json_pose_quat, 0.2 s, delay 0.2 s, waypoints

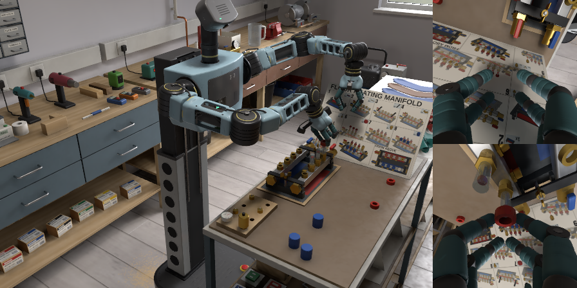R 460 190 159, 24 44 -87, -87 50 1, 23, tips 19 -19 131, 19 20 131, -19 9 129, -19 -9 129. L 463 360 230, 0 -1 -100, -97 -26 0, 31, tips 19 23 131, 19 -24 131, -19 -23 131, -19 23 131. Base. Camera 996 -1211 889, -54 71 -46, 80 60 -2
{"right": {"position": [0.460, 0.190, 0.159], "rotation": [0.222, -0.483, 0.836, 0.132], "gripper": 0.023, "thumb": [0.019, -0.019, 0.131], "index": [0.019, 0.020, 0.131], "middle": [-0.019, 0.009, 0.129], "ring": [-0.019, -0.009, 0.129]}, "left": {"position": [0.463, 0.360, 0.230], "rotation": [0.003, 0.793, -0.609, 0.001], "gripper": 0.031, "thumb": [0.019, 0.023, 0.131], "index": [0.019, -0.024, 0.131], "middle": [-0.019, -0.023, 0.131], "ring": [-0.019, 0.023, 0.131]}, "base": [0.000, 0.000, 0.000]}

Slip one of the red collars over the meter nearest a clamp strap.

{"right": {"position": [0.460, 0.190, 0.158], "gripper": 0.007, "thumb": [0.019, -0.016, 0.130], "index": [0.020, 0.015, 0.130], "middle": [-0.019, 0.012, 0.130], "ring": [-0.019, -0.012, 0.130]}, "left": {"position": [0.462, 0.359, 0.230], "rotation": [0.002, 0.792, -0.611, 0.000], "index": [0.019, -0.023, 0.131], "middle": [-0.019, -0.022, 0.130], "ring": [-0.019, 0.022, 0.131]}}
